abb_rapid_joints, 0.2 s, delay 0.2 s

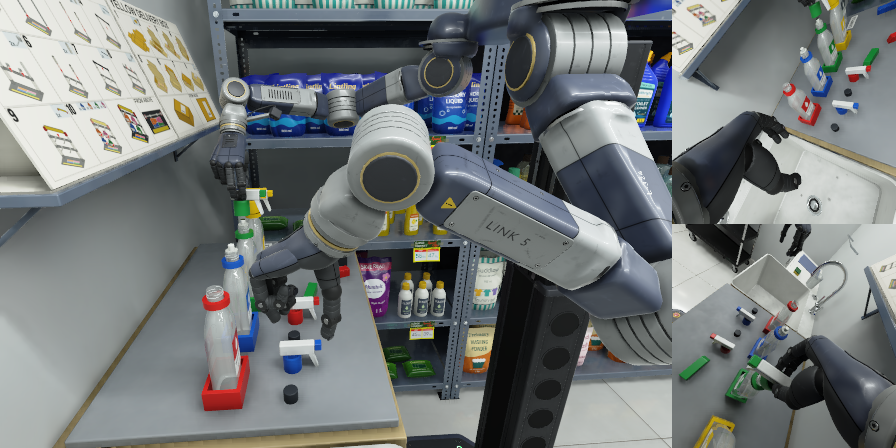R joints 35 74 -72 59 97 -84 -68, 570 -174 323, 0 -9 -100, 4 100 -9, 15, tips 15 31 124, 24 61 126, 6 60 125, -10 42 56, -22 41 51. L joints 90 43 -72 110 66 -85 -31, 408 310 301, 0 0 -100, -81 59 0, 57, tips 15 -11 125, 24 -83 126, 6 -83 126, -10 -40 66, -21 -39 59. Torso joints 826. Base. Camera 383 679 563, -5 -93 -36, -100 5 -1
T_ROB_R: MoveAbsJ [34.7,74.3,-72.0,58.6,96.7,-84.0,-67.7], vmax, fine, tool0;
T_ROB_R: g_MoveTo 14.5;
T_ROB_R: Set_thumb [15.4,31.0,124.3];
T_ROB_R: Set_index [24.4,60.9,125.9];
T_ROB_R: Set_middle [5.8,60.3,125.4];
T_ROB_R: Set_ring [-10.0,42.0,56.1];
T_ROB_R: Set_little [-21.8,41.4,50.9];
T_ROB_L: MoveAbsJ [90.1,42.6,-71.9,110.3,66.4,-85.4,-31.0], vmax, fine, tool0;
T_ROB_L: g_MoveTo 57.1;
T_ROB_L: Set_thumb [15.1,-10.7,124.6];
T_ROB_L: Set_index [23.7,-82.8,125.7];
T_ROB_L: Set_middle [5.7,-82.7,125.5];
T_ROB_L: Set_ring [-9.7,-40.4,66.0];
T_ROB_L: Set_little [-21.5,-38.7,59.5];
Set_torso [825.7];
Set_base [0.0,0.0,0.0];

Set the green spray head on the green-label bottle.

T_ROB_R: MoveAbsJ [34.0,71.3,-70.7,53.8,98.4,-84.8,-75.5], vmax, fine, tool0;
T_ROB_R: g_MoveTo 0.4;
T_ROB_R: Set_thumb [16.2,43.0,120.6];
T_ROB_R: Set_index [23.1,54.0,123.9];
T_ROB_R: Set_middle [6.1,54.5,123.4];
T_ROB_R: Set_ring [-10.4,41.5,56.7];
T_ROB_R: Set_little [-21.1,40.5,51.5];
T_ROB_L: MoveAbsJ [90.1,42.6,-71.9,110.2,66.4,-85.4,-31.1], vmax, fine, tool0;
T_ROB_L: g_MoveTo 57.3;
T_ROB_L: Set_thumb [15.2,-10.8,124.6];
T_ROB_L: Set_index [23.7,-83.0,125.7];
T_ROB_L: Set_ring [-9.8,-40.1,65.5];
T_ROB_L: Set_little [-21.2,-38.7,59.5];
